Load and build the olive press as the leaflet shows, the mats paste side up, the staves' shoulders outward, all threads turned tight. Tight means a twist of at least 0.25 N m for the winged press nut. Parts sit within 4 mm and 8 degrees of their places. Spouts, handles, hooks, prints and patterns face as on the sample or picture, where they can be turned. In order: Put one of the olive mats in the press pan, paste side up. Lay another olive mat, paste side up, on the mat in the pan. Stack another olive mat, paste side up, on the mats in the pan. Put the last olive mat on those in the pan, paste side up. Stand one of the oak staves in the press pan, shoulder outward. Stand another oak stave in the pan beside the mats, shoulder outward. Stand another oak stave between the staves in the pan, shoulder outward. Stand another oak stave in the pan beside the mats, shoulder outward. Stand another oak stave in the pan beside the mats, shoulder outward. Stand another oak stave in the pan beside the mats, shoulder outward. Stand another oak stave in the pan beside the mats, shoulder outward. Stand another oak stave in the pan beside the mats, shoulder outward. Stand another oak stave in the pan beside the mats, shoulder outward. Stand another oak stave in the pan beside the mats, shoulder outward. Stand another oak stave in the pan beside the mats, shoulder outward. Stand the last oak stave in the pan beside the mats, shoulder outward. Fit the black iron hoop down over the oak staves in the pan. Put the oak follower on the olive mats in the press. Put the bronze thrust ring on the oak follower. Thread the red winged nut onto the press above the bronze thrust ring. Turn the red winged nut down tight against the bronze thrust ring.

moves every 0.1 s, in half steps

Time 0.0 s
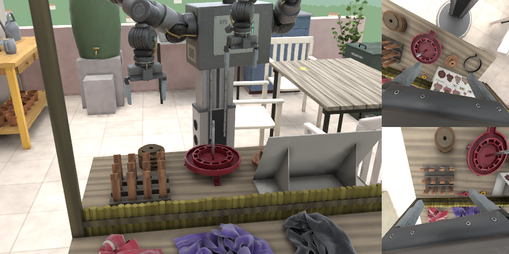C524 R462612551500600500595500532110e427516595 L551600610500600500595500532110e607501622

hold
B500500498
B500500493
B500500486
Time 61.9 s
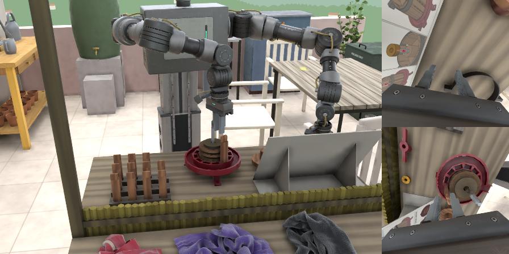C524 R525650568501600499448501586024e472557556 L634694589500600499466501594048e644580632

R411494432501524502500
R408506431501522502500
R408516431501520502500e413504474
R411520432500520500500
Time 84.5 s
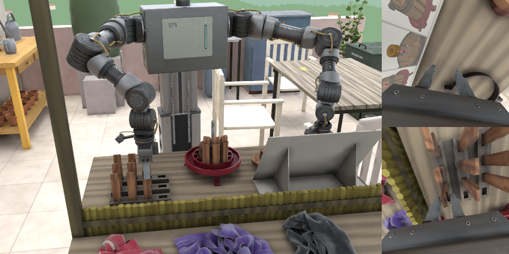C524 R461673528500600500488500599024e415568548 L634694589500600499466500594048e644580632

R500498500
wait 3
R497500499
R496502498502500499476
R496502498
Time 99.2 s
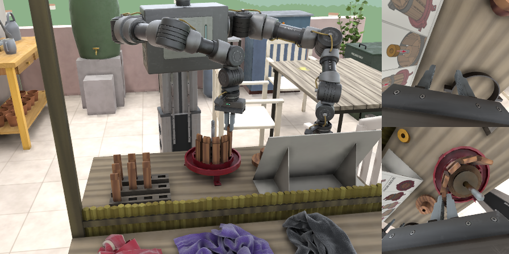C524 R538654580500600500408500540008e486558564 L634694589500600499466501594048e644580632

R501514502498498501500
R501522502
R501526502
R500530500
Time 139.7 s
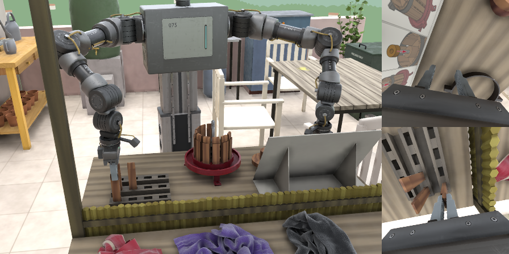C524 R433673524500600500510500401008e394566554 L634694589500600499466500594048e644580632

R501464502
R501432502500504500500
R506406506500510500500
R516390511500516500500
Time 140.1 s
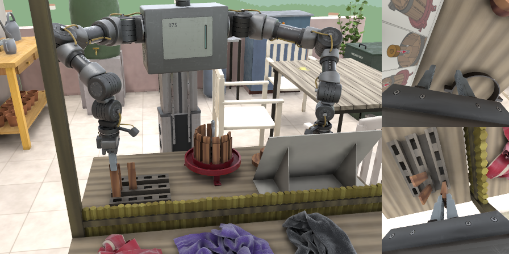C524 R434661524501600500507500400008e391559555 L634694589500600500466500594048e644580632

R527390522501518502500
R543398530501520502500
R558408540500520500500
R570426549500520500500e535448496
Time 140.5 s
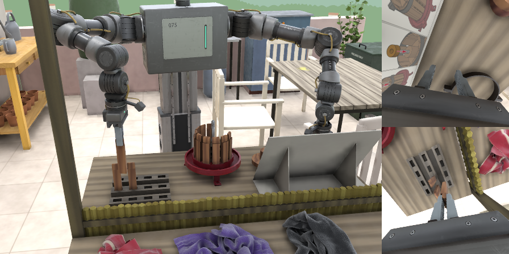C524 R442640530500600499494499400008e392547557 L634694589500600499466500594048e644580632

R579440556502518499500
R587452561502518499500
R590460566502518499500e567460488
R591466567501518502500e580450490
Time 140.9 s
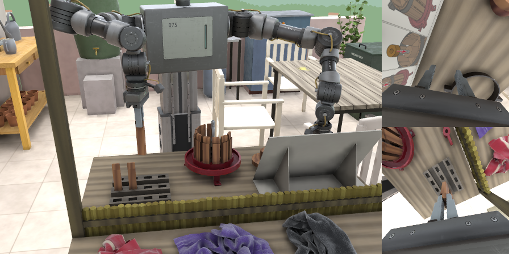C524 R456631540501600499483500402008e403539555 L634694589500600499466501594048e644580632

R591466565501516502500e585454492
R591466565502516499500e585466494
R592466566502516499500
R591466567502518499500
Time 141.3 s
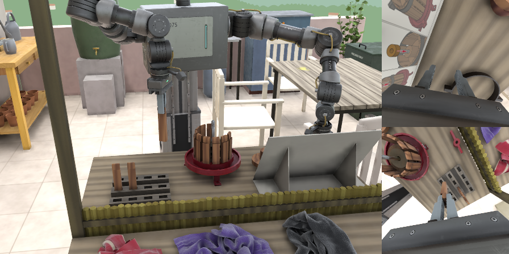C524 R477623555500600500470500405008e420531553 L634694589500600499466501594048e644580632

R590466566500518500500
R591464565500518500500
R591466565500516500500
R591466565500516500500e593470524
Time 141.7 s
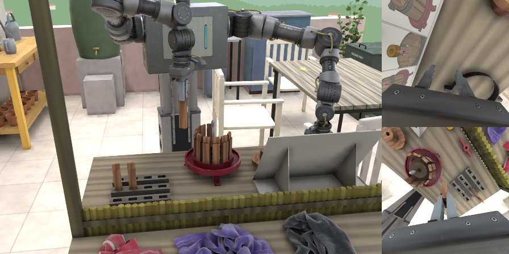C524 R493617567500600500460500408008e440525555 L634694589500600499466500594048e644580632

R590466566500516500500e594470530
R589466564500516500500e590472535
R590468566501518497500e589478538
R592480566501520497500
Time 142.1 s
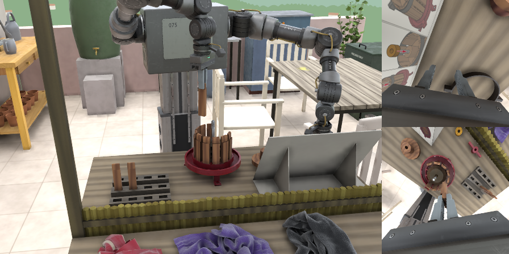C524 R514609582500600500448500415008e459520562 L634694589500600499466501594048e644580632

R591498565500522500500
R580532557500524500500
R569564550500524500500
R549592536502524499500
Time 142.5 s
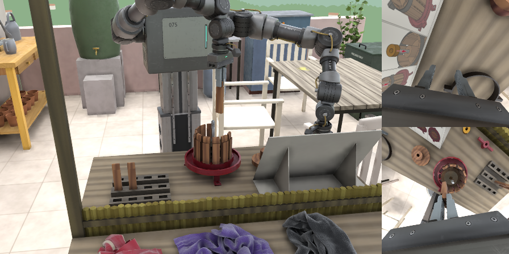C524 R531614594499600500435499424008e478524569 L634694589500600499466501594048e644580632

R532606523499524498500
R519612512499522498500
R510614508499518498500
R505610504499516498500
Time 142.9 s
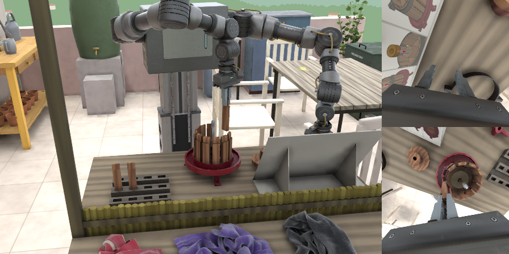C524 R536637597500600500424500435008e489541569 L634694589500600499466501594048e644580632

R501602502500514500500
R500576500500510500500
R497552499
R498526501
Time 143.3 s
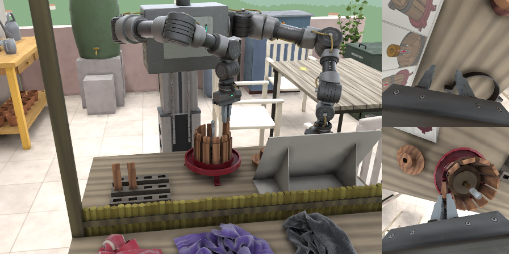C524 R537652597500600500420500441008e492555568 L634694589500600499466501594048e644580632

hold
hold
hold
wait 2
R497498499
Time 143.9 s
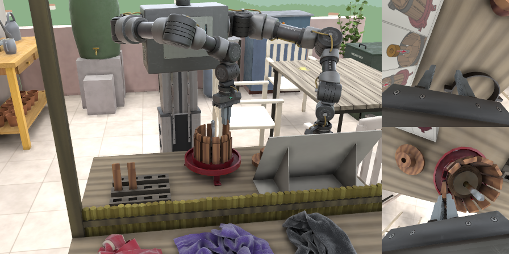C524 R536654597500600500420500441008e492556568 L634694589500600499466500594048e644580632

hold
hold
hold
R499508498
R499516498501498497500
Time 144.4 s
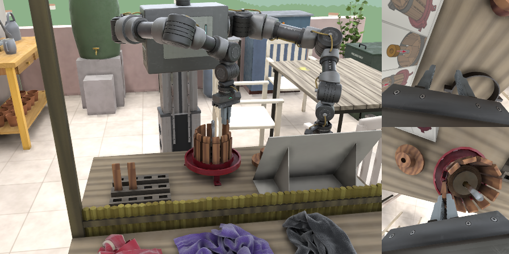C524 R536655597500600500420500441008e492556568 L634694589500600499466501594048e644580632

R499522498
R497526499
R498530501
R498532501499500503516e503536498
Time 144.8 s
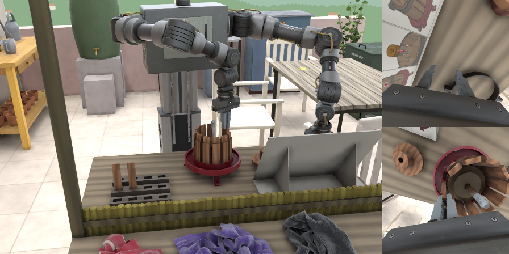C524 R536659597502600500420501440008e491560567 L634694589500600499466501594048e644580632

R500522500499500503500e502532496
hold
hold
R498498501
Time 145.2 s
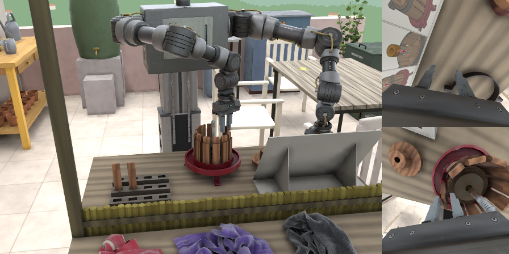C524 R536663597501600500420500440024e491564567 L634694589500600499466500594048e644580632

hold
hold
hold
hold
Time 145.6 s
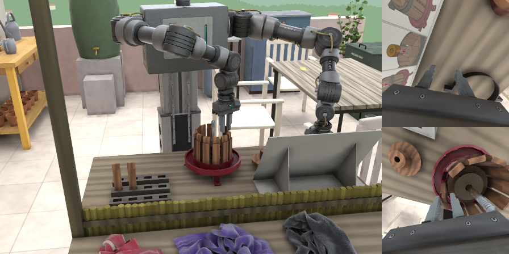C524 R536663597500600500420500440024e492564567 L634694589500600499466501594048e644580632

R500482500
R497460499500498500500
R494428497500490500500
R483408491500480500500
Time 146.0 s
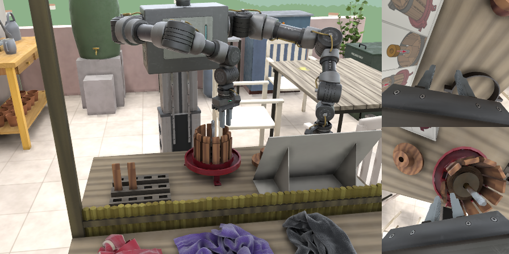C524 R536655597500600500422500438024e490558567 L634694589500600499466500594048e644580632

R461404477500472500500
R434418462500466500500
R412446449503464501500
R401474442503466501500
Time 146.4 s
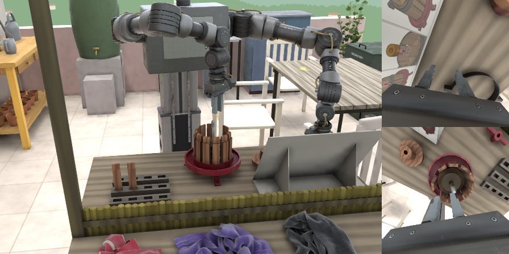C524 R524639590501600500437500422024e477544560 L634694589500600499466501594048e644580632

R396498438501470502500e399482457
R397510440500474500500
R397518440500476500500
R398522441500476500500
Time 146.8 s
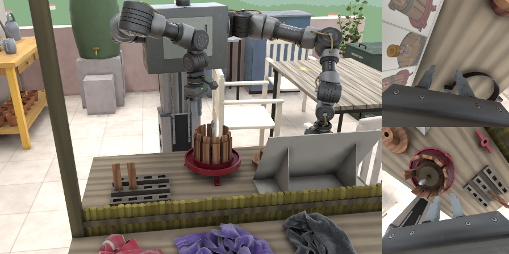C524 R504640578501600500454501411024e455543552 L634694589500600499466501594048e644580632

R397526440499474503500
R397528440499474503500
R397528440500474500500e388514491
R400528440500474500500
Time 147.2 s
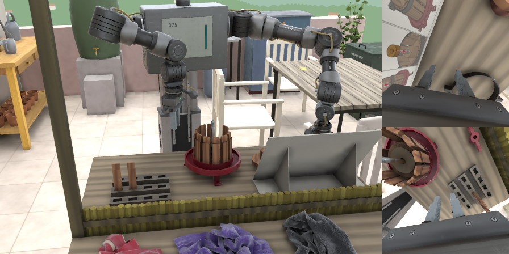C524 R486644567500600500468500405024e432546548 L634694589500600499466501594048e644580632

R400530440500474500500
R400534440500474500500
R401538442500472500500
R404542443498472501500
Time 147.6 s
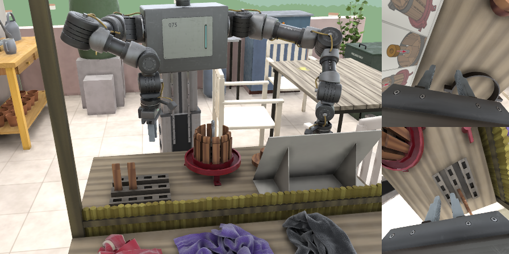C524 R465651555500600501486501401024e410551550 L634694589500600499466501594048e644580632

R408550445498470501500
R417560449498470501500e429546518
R438568465500476500500e454554513
R466570481500484500500e480554505
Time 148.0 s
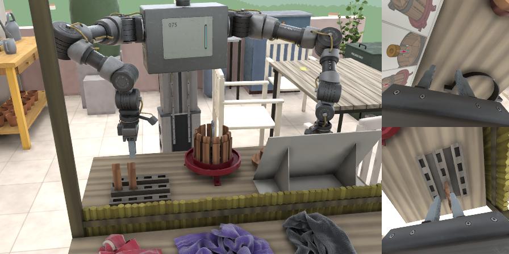C524 R446664544500600501507501400024e396560553 L634694589500600499466501594048e644580632

R488558491498490501500
R499544498
R503524501
hold
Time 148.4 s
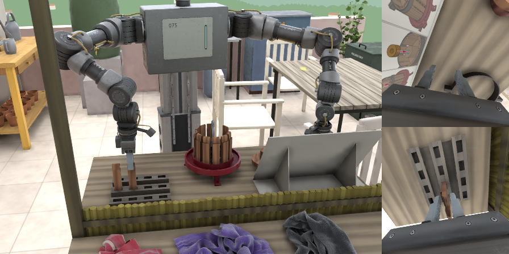C524 R445673543499600500512500401024e397567553 L634694589500600499466501594048e644580632

hold
hold
R503500501500502500500
R505500501500502500476
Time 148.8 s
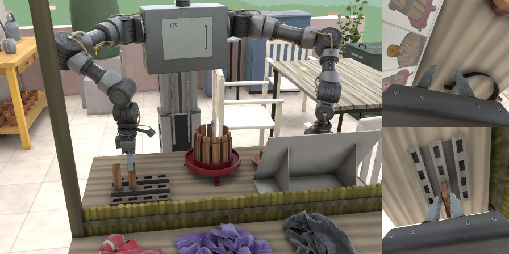C524 R445673543500600500511500401024e397567553 L634694589500600499466501594048e644580632

hold
hold
hold
hold
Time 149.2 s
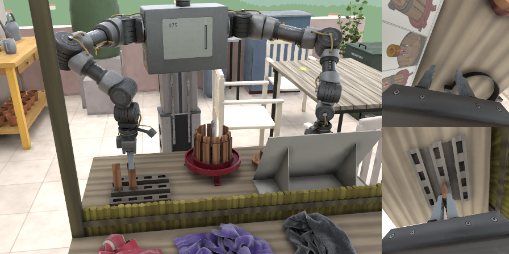C524 R445673543500600500511500401008e397567553 L634694589500600499466501594048e644580632

hold
R500496500
R500484500
R500468500
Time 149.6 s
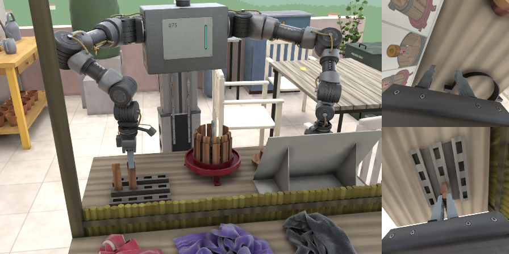C524 R445672543500600500511500401008e397567553 L634694589500600499466500594048e644580632

R506452503500504500500
R517440509500510500500
R540432521500518500500
R562430531502526499500
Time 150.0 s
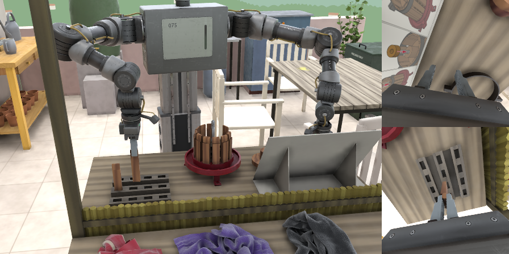C524 R450659546500600500502500400008e398560553 L634694589500600499466501594048e644580632

R578432538502530499500
R583434539500530500500e572454484
R585436543501528502500e581452485
R585438543500528500500e584454490
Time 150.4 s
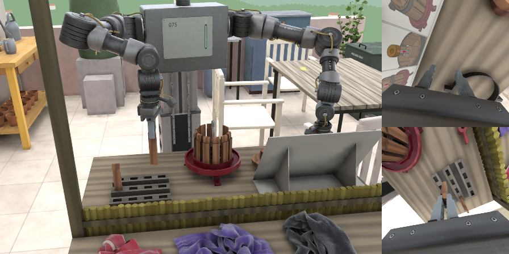C524 R465648553500600500484500401008e411551550 L634694589500600499466501594048e644580632

R586440544500530500500e585458494
R588440543500530500500e585456499
R588442543502530499500e589456506
R588442543502528499500e587458509
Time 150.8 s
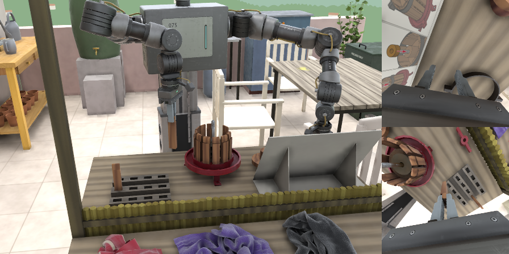C524 R485634563500600500462500408008e429542549 L634694589500600499466500594048e644580632

R588442543500528500500e588454516
R588442543500530500500e591436528
R588442543500530500500e587436535
R586442544500528500500e581448536
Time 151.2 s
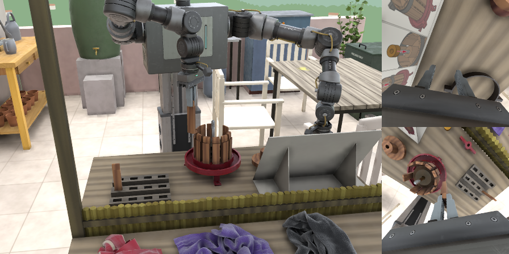C524 R503622571500600500444500417008e447530554 L634694589500600499466500594048e644580632

R586442544500528500500
R587442542500528500500
R588444543502530499500
R588452543502532499500
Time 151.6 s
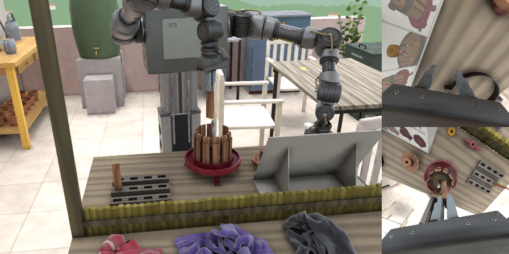C524 R519612579500600500430500429008e463523562 L634694589500600499466500594048e644580632

R583476542500534500500
R575504537499536498500e573500538
R558538528499538498500e564520525
R544564520499540498500
